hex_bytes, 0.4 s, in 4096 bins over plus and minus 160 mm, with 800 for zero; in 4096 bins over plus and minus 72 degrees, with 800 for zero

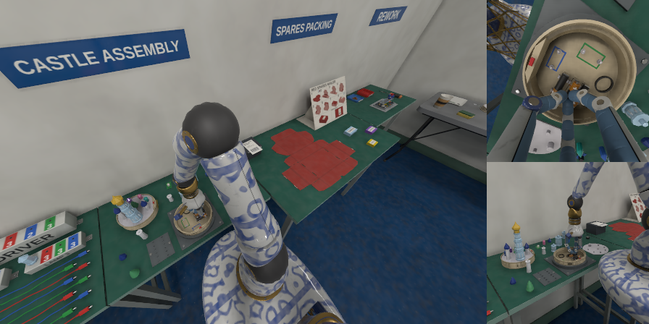R -203 690 338, 0 100 0, -58 0 81, 4, tips 0 -10 147, 9 5 147, -9 5 147. Base. Camera 740, 0 73 68, 100 0 0

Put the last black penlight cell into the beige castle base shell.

7FB7FD8AF800800800FFB8008897BD75779D7968A979E797800800800
